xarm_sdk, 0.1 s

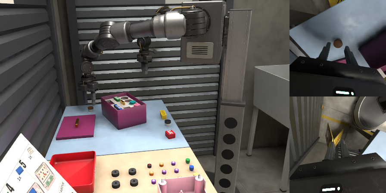R 461 -280 132, 0 0 -100, -84 54 0, 19. L 645 158 52, 0 0 -100, -99 15 0, 45. Base. Camera -83 1327 553, 30 -89 -33, -95 -31 -2
right.set_servo_cartesian([461.1, -280.3, 132.5, -179.9, 0.0, -122.8])
right.set_gripper_position(145)
left.set_servo_cartesian([645.4, 158.1, 52.2, 179.9, 0.2, -98.9])
left.set_gripper_position(346)
base.move(0.0, 0.0, 0.0)

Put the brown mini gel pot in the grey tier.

right.set_servo_cartesian([461.2, -280.4, 132.4, -179.9, 0.0, -122.8])
left.set_servo_cartesian([644.6, 156.9, 29.0, 180.0, 0.4, -99.0])
